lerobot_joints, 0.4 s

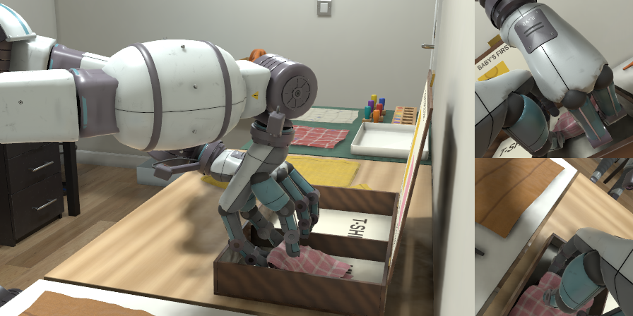R joints 127 29 -90 75 97 -96 -134, 873 -146 61, 48 0 -88, -88 0 -48, 30, tips 21 33 153, 30 83 155, 6 83 155. L joints 112 25 -85 103 12 -79 84, 876 -66 62, 48 0 -88, -88 -1 -48, 29, tips 21 -33 153, 30 -83 154, 6 -83 154. Torso joints 279. Base. Camera 1055 -945 438, -28 92 -27, 96 29 0
{"right_j1.pos": 126.8, "right_j2.pos": 29.3, "right_j3.pos": -90.2, "right_j4.pos": 74.9, "right_j5.pos": 96.5, "right_j6.pos": -96.3, "right_j7.pos": -134.2, "right_grip.pos": 25, "right_thumb_x.pos": 21.4, "right_thumb_y.pos": 32.9, "right_thumb_z.pos": 153.5, "right_index_x.pos": 29.8, "right_index_y.pos": 83.3, "right_index_z.pos": 154.7, "right_middle_x.pos": 6.0, "right_middle_y.pos": 83.4, "right_middle_z.pos": 154.7, "left_j1.pos": 111.9, "left_j2.pos": 24.6, "left_j3.pos": -85.2, "left_j4.pos": 102.5, "left_j5.pos": 12.1, "left_j6.pos": -79.3, "left_j7.pos": 83.8, "left_grip.pos": 25, "left_thumb_x.pos": 21.1, "left_thumb_y.pos": -33.1, "left_thumb_z.pos": 153.0, "left_index_x.pos": 29.8, "left_index_y.pos": -82.5, "left_index_z.pos": 154.3, "left_middle_x.pos": 5.6, "left_middle_y.pos": -83.4, "left_middle_z.pos": 154.1, "t1.pos": 279.0, "forward.pos": 0.0, "left.pos": 0.0, "turn_left.pos": 0.0}

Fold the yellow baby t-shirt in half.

{"right_j1.pos": 129.2, "right_j2.pos": 29.5, "right_j3.pos": -89.2, "right_j4.pos": 74.4, "right_j5.pos": 101.1, "right_j6.pos": -99.8, "right_j7.pos": -129.8, "right_grip.pos": 36, "right_thumb_x.pos": 21.5, "right_thumb_y.pos": 26.6, "right_thumb_z.pos": 153.4, "right_index_x.pos": 29.8, "right_index_y.pos": 89.1, "right_index_z.pos": 154.8, "right_middle_x.pos": 6.0, "right_middle_y.pos": 89.3, "right_middle_z.pos": 154.8, "left_j1.pos": 115.0, "left_j2.pos": 25.4, "left_j3.pos": -83.2, "left_j4.pos": 104.8, "left_j5.pos": 18.6, "left_j6.pos": -81.3, "left_j7.pos": 80.8, "left_grip.pos": 36, "left_thumb_x.pos": 21.2, "left_thumb_y.pos": -27.0, "left_thumb_z.pos": 153.0, "left_index_x.pos": 29.8, "left_index_y.pos": -89.1, "left_index_z.pos": 154.3, "left_middle_x.pos": 5.6, "left_middle_y.pos": -88.8, "left_middle_z.pos": 154.1, "t1.pos": 278.5, "forward.pos": 0.1, "left.pos": 0.0, "turn_left.pos": 0.0}
